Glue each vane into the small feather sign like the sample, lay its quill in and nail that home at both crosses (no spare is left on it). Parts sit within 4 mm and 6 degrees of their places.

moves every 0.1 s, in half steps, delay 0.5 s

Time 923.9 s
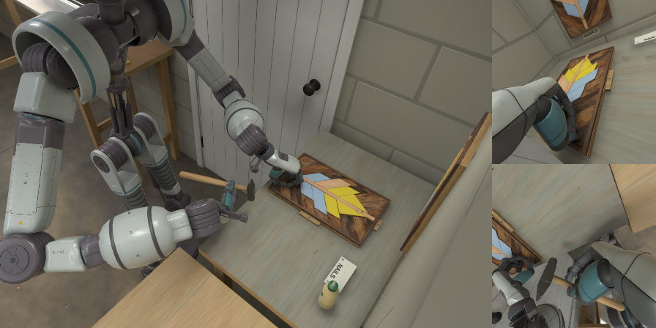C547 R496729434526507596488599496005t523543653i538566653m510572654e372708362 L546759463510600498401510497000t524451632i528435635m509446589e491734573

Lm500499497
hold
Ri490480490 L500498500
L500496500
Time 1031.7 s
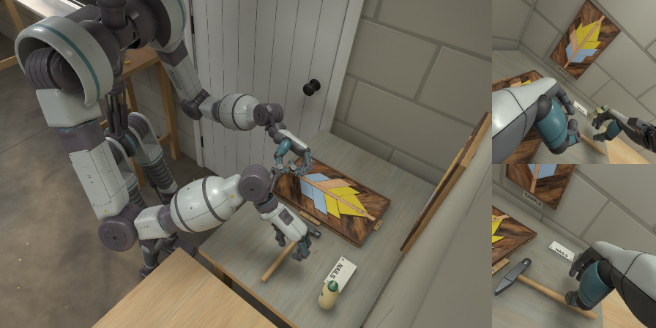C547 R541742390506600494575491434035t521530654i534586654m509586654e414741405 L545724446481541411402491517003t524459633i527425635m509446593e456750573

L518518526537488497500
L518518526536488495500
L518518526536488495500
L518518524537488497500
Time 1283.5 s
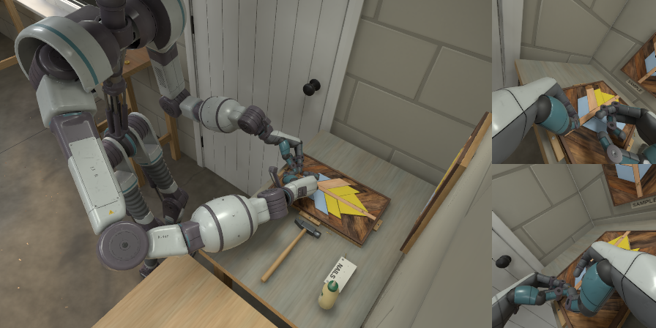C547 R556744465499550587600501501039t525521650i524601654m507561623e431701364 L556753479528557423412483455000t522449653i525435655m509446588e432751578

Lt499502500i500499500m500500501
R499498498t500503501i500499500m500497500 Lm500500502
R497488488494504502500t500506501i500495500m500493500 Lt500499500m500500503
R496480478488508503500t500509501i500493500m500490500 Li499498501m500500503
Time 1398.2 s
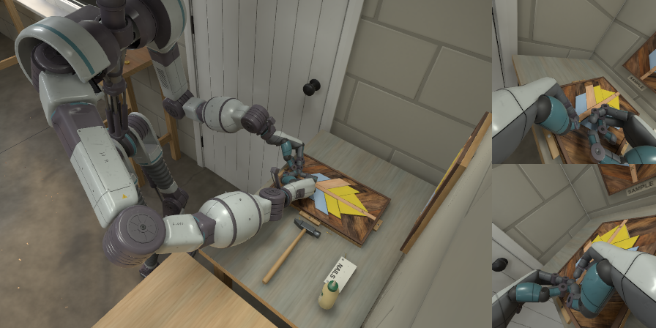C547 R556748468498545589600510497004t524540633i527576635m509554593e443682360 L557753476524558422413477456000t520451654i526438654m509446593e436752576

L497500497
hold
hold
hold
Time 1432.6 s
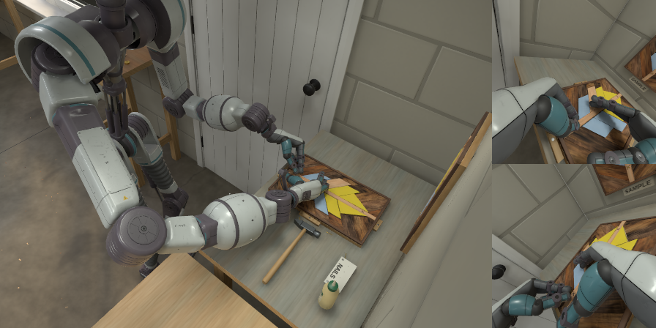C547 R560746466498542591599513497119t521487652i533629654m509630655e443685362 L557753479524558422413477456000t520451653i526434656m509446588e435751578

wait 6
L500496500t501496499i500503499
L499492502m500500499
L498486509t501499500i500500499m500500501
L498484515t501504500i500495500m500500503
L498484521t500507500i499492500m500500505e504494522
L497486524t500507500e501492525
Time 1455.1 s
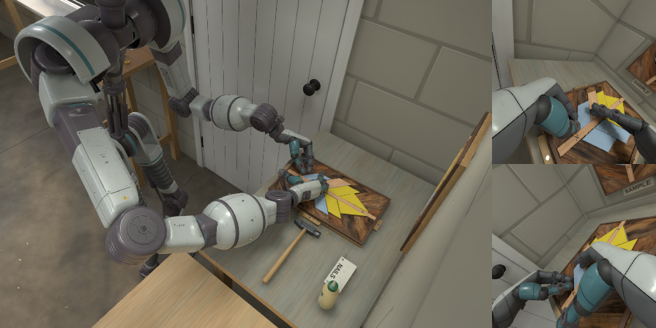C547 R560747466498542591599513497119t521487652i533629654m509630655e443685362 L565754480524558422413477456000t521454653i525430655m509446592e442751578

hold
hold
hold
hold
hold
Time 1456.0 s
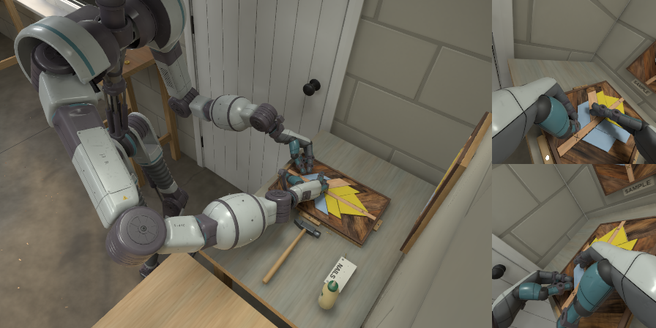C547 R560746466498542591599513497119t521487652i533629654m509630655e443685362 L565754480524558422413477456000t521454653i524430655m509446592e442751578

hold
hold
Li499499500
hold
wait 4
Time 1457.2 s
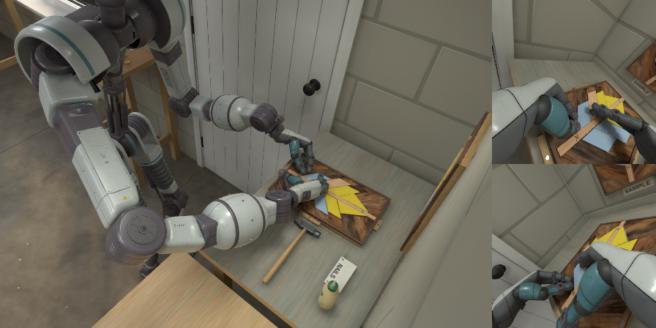C547 R560746466498542591599513497119t521487652i533629654m509630655e443685362 L565754480524558422413477456000t521454653i524430655m509446592e442751578

Li499499500
hold
hold
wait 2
Li499499501
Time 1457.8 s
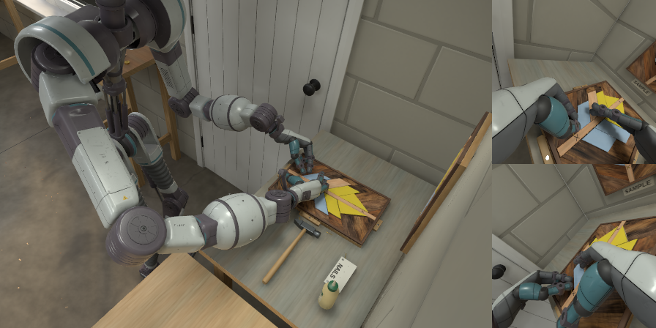C547 R560746466498542591599513497119t521487652i533629654m509630655e443685362 L565754480524558422413477456000t521454653i524430655m509446592e442751578

hold
hold
hold
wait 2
Li499498500
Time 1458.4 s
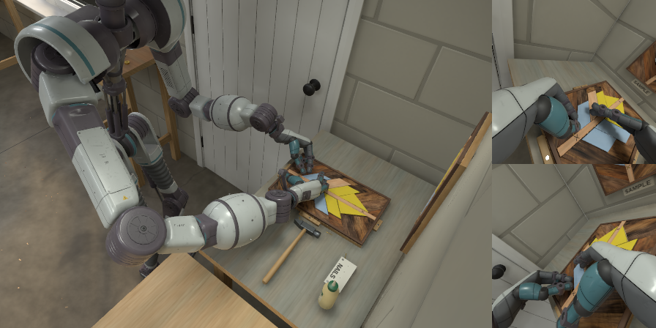C547 R560746466498542591599513497119t521487652i533629654m509630655e443685362 L565754480524558422413477456000t521454653i524430655m509446592e442751578

hold
hold
hold
Li499498500
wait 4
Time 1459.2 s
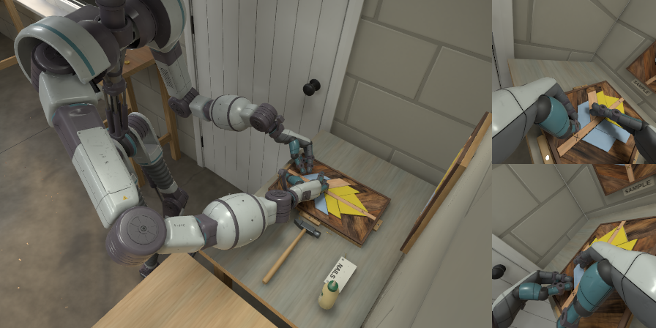C547 R560746466498542591599513497119t521487652i533629654m509630655e443685362 L565754480524558422413477456000t521454653i524430655m509446592e442751578

hold
hold
hold
hold
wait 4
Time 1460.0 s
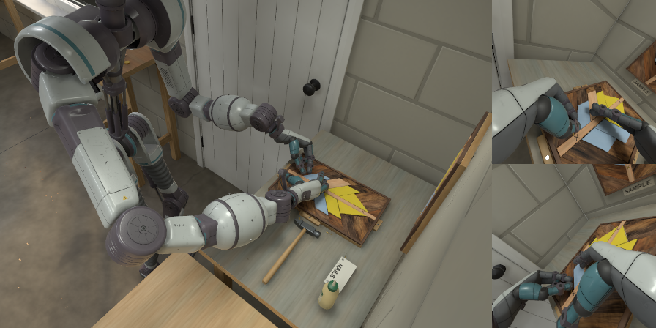C547 R560746466498542591599513497119t521487652i533629654m509630655e443685362 L565754480524558422413477456000t521454653i524430655m509446592e442751578

hold
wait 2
Li499499501
hold
hold
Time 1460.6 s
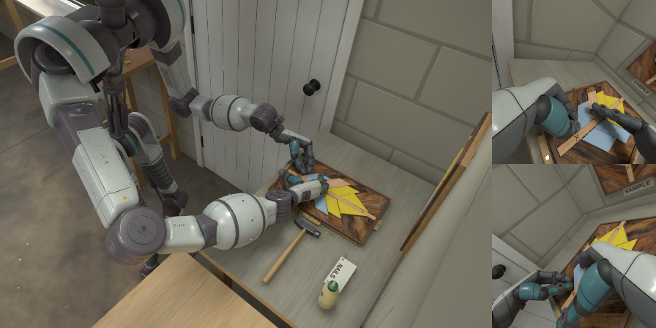C547 R560746466498542591599513497119t521487652i533629654m509630655e443685362 L565754480524558422413477456000t521454653i524430655m509446592e442751578

hold
hold
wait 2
L498500501501500489500
L496500501503500476500
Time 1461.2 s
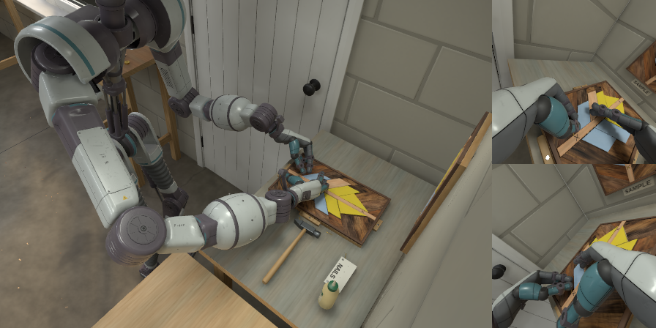C547 R560746466498542591599513497119t521487652i533629654m509630655e443685362 L565754480524558422413477456000t521454653i524430655m509446592e442751578

L496500499504498472500i500499500
L496500499502498472500
L496500501501500483500i500501499
L500502506
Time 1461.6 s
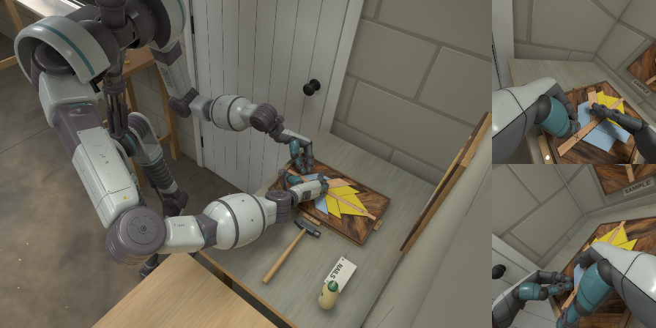C547 R560746466498542591599513497119t521487652i533629654m509630655e443685362 L565754480525558422413479456000t521454653i524429656m509446592e441751578

L503502510
L502502512
L500500513
L502498512e503496516
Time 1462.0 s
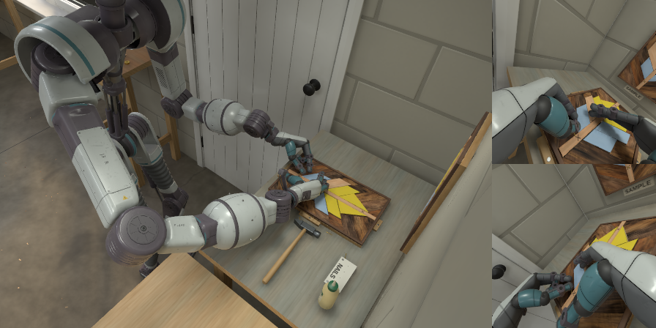C547 R560746466498542591599513497119t521487652i533629654m509630655e443685362 L564754480535555424411496455000t522454653i524429655m509446592e433751577

L500498508e504496513
L500496506
L500488508
L498480513
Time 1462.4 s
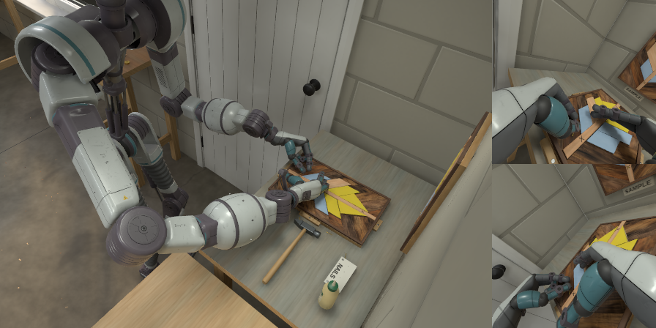C547 R560746466498542591599513497119t521487652i533629654m509630655e443685362 L564754482535555424411496455000t521454653i524430655m509446592e432751579

L490470524498500507500
L483464534498500515500
L480462544499500519500
L478468544499500517500e515482550
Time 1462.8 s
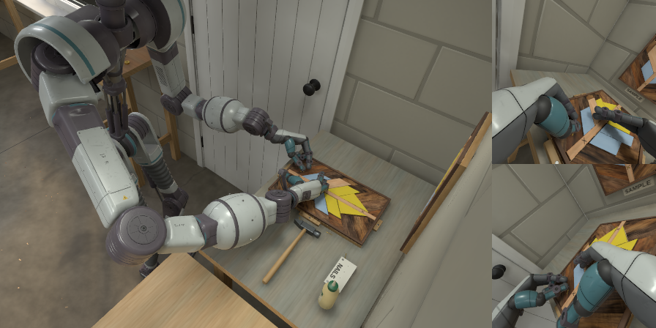C547 R560746466498542591599513497119t521487652i533629654m509630655e443685362 L565752484536555424411496455000t521454653i524430655m509446592e433750582

L483482528499500511500
hold
L499498498501502502500
L501500498
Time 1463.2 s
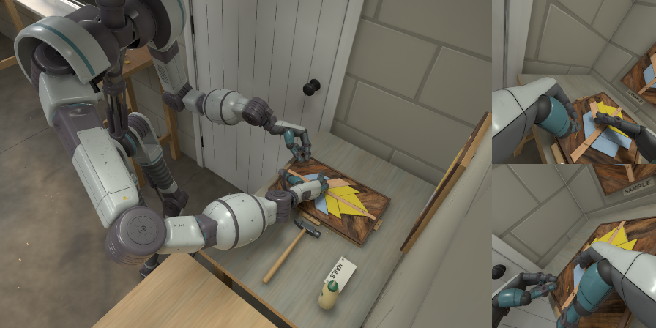C547 R560746466498542591599513497119t521487652i533629654m509630655e443685362 L561745491531556424411488455000t521454653i524430655m509446592e435748588

hold
hold
hold
hold
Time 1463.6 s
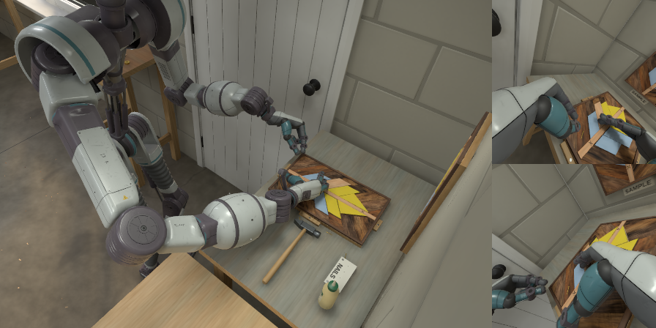C547 R560746466498542591599513497119t521487652i533629654m509630655e443685362 L559743495528558423412484456000t521454653i524430655m509446592e436746593

hold
hold
hold
hold
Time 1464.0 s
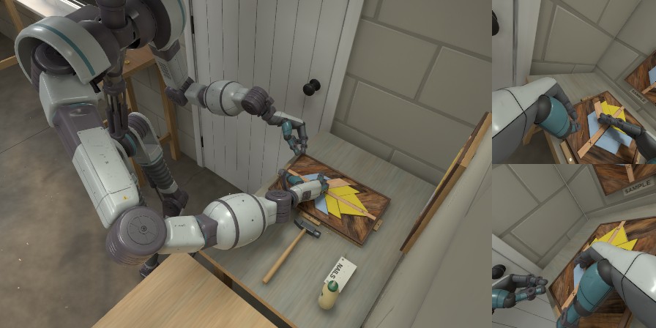C547 R560746466498542591599513497119t521487652i533629654m509630655e443685362 L559743494528558423412483456000t521454653i524430655m509446592e436746593

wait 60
L514514469500500492500
L526530440502500485500
L527538436503498482500
L521536450501498483500
L512532469500500487500
L504526484
L501518496
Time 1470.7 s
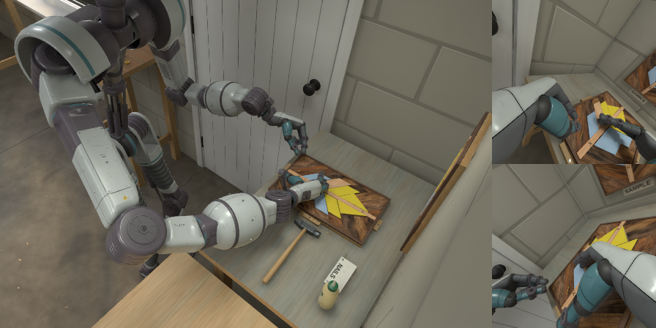C547 R560746466498542591599513497119t521487652i533629654m509630655e443685362 L561745490530557423411487456000t521454653i524430655m509446592e436748587

L500512500e498500501
L501506504e502498508
L502502508
L503500510
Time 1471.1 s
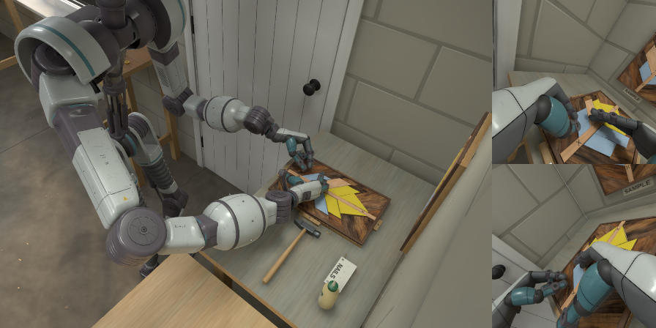C547 R560747466498542591599513497119t521487652i533629654m509630655e443685362 L565752481535555424410496456000t521454653i524430655m509446592e434751579

L503500512
L503500512
L503500512
L501500510
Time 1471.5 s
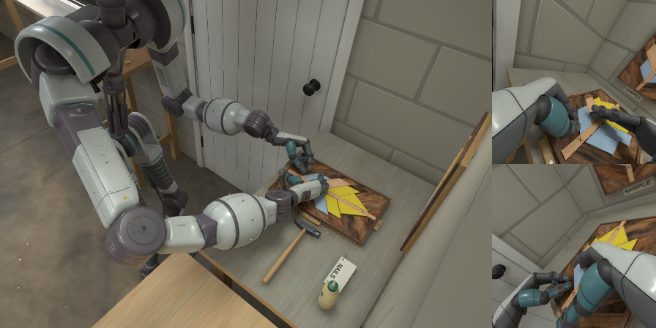C547 R560747466498542591599513497119t521487652i533629654m509630655e443685362 L565754481536554424410496456000t521454653i524430655m509446592e434751580

L499500511
L497500509
L496500507
L499496502
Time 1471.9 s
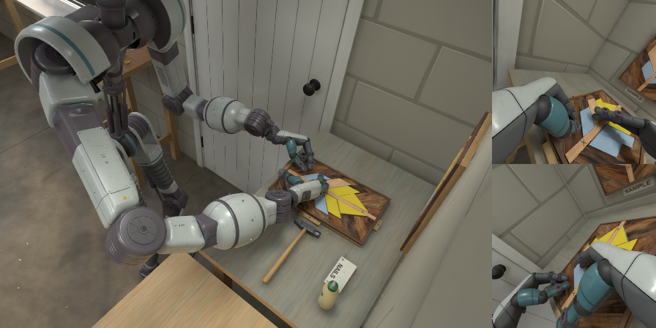C547 R560746466498542591599513497119t521487652i533629654m509630655e443685362 L566754484536554424410496456000t522454653i524430655m509446592e434750582

L501490502
L502478506
L501466516
L497452540e511484545
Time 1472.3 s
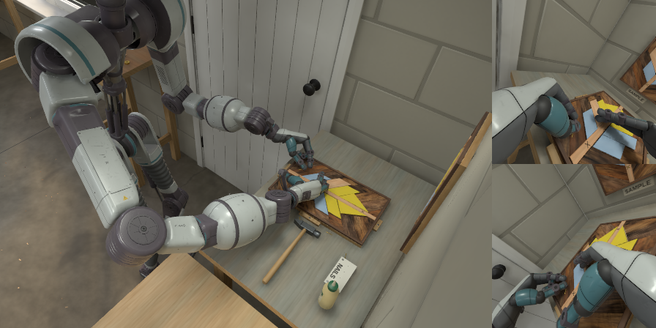C547 R560746466498542591599513497119t521487652i533629654m509630655e443685362 L566754486536554424410496456000t522454653i524430655m509446592e433750583

L494446564e508476569
L494448579e502468579
L494456577e500466577
L498470549
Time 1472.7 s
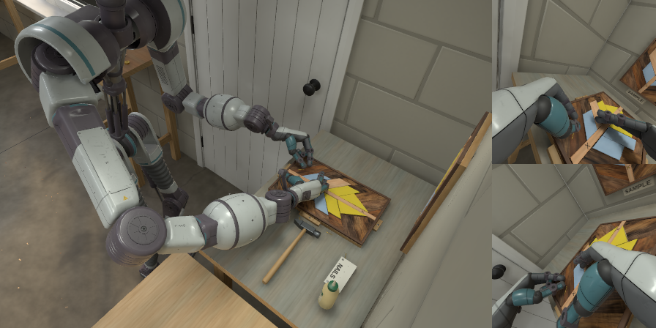C547 R560746466498542591599513497119t521487652i533629654m509630655e443685362 L566750487536554424410496456000t521454653i524430655m509446593e434749585

hold
hold
hold
hold
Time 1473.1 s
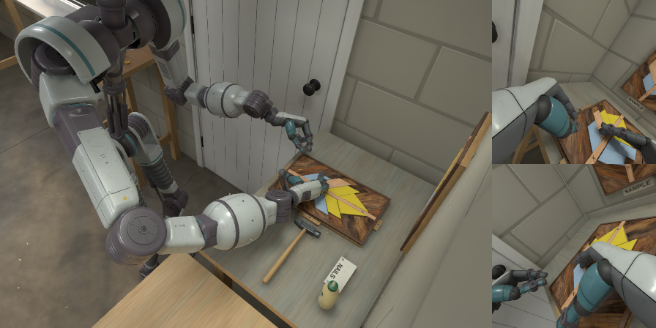C547 R560747466498542591599513497119t521487652i533629654m509630655e443685362 L564740501536554424411496455000t521454653i524430655m509446592e435743600

hold
L499500502
hold
hold
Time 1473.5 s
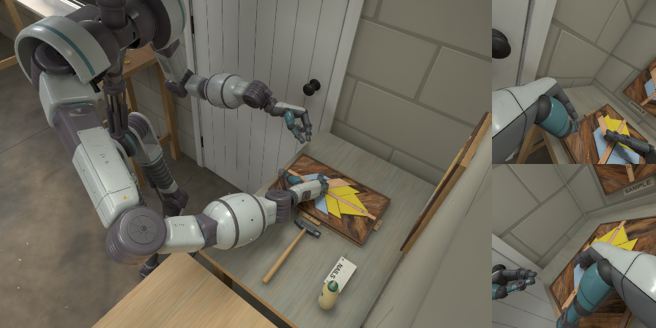C547 R560746466498542591599513497119t521487652i533629654m509630655e443685362 L564737505535554424410496456000t521454653i524430655m509446593e435742603

hold
hold
L501500502
hold
